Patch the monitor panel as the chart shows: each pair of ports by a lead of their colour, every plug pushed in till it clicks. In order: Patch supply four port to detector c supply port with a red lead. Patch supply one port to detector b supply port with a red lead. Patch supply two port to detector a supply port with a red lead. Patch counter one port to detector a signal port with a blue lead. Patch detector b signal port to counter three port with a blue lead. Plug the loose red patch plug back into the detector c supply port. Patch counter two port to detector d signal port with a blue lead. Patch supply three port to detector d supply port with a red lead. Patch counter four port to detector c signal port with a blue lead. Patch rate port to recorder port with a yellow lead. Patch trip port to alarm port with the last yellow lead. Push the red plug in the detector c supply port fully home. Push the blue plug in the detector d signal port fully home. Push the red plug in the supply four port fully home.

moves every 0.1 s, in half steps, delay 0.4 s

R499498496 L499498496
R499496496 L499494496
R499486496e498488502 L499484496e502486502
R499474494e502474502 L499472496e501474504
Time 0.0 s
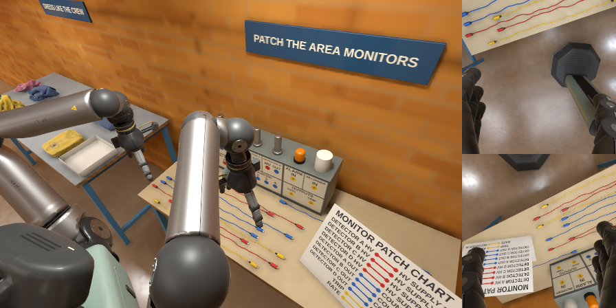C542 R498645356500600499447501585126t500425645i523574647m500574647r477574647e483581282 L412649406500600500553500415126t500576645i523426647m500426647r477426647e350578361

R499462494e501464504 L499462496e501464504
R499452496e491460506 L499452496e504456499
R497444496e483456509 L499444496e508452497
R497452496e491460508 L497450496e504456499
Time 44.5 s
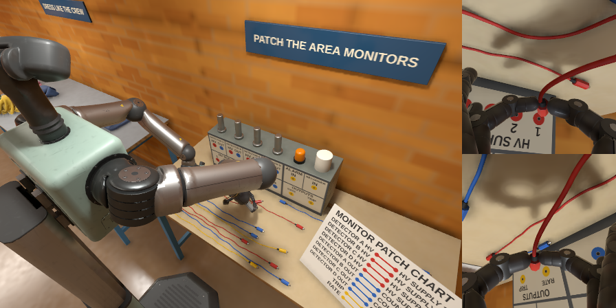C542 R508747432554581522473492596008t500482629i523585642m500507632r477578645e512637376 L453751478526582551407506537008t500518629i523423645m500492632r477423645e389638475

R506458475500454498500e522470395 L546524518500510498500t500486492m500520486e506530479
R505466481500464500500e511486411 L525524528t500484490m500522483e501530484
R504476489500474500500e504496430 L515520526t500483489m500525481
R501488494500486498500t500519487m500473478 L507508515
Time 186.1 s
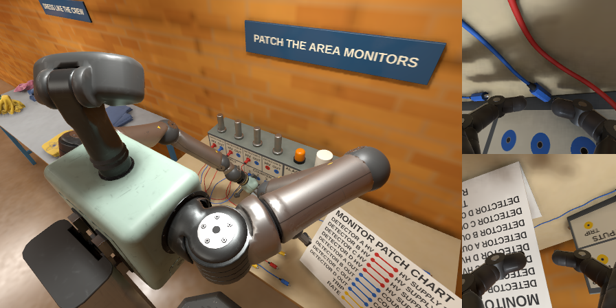C542 R549718376551582528459495591027t500477629i523600632m500521630r477603629e565608347 L517763459556582516460509591026t500522629i523397629m500479631r477398630e424648446

L507496491500466498500
L506500487500464500500
L506502489498468500500
L503512493500478498500
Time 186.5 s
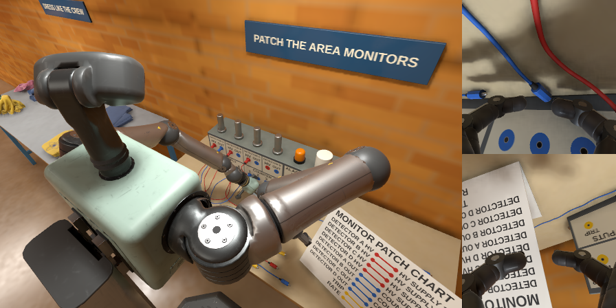C542 R549718376551582528459495591027t500477629i523600632m500521630r477603629e565608347 L518763459554582521452510587026t500522629i523397629m500479631r477398630e425649446

L499522496500490500500
L498524498500496500500e519514480
L498518500
hold
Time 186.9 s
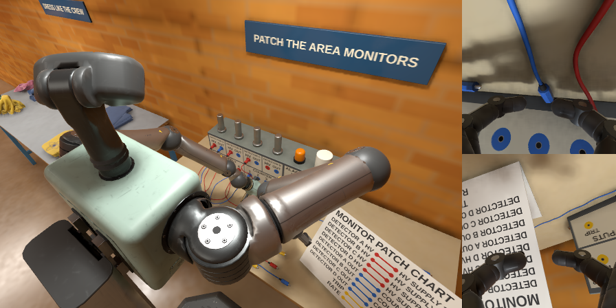C542 R549718375551582528459495591027t500477629i523600632m500521630r477603629e565608347 L519763457548582532432511573026t500522629i523397629m500479631r477398630e426653442

Lt500501501
hold
hold
R498498498 L497506496t500497502m500504500
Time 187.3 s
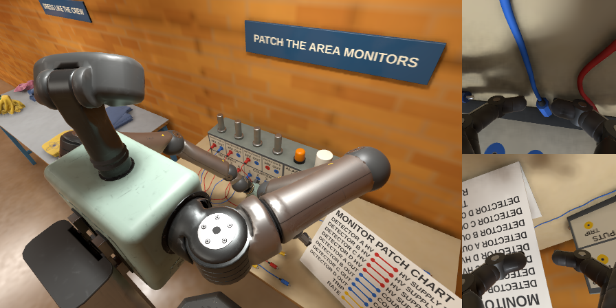C542 R549718375551581528459495591027t500477629i523600632m500521630r477603629e565608347 L520768457547582534430511570025t500522628i523397629m500479631r477398630e429656439

Lt500496501m500505500
L497506496m500505500
Lt500497501m500505500
Lm500505500
L501506494t500497501m500505500
Lm500505500
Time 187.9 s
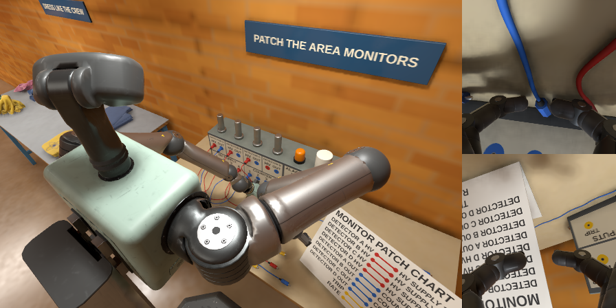C542 R549718375551581528459495591027t500477629i523600632m500521630r477603629e565608347 L519768457546582535430510570021t500521628i523397629m500482631r477398630e429656439

Lt500497501m500505500
Lt500496501m500505500
Lt500499501m500503499
Lt500497499i500503503m500506496r500502501
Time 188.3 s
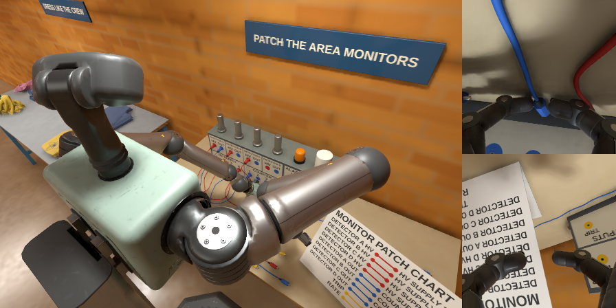C542 R549718375551581528459495591027t500477629i523600632m500521630r477603629e565608347 L519768458546582535430510570014t500519628i523397629m500487631r477398630e429656439

Lt500494498i500506505m500509494r500505505
Li500506505r500508506
Lt500493498i500506505m500511494r500506505
Lt500487494i500506505m500519487r500505504
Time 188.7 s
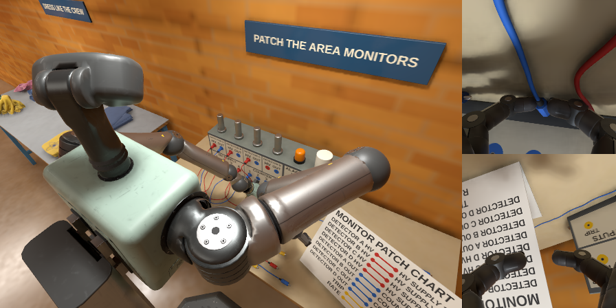C542 R549718375551581528459495591027t500477629i523600632m500521630r477603629e565608347 L519768458546582535430510570010t500518628i523397629m500490632r477398630e429656439

Lt500481489i500506505m500527478r500506504
Li500506505m500528477r500503502
Lt500480488i500508506r500502502
L499500494i500509506r500504502
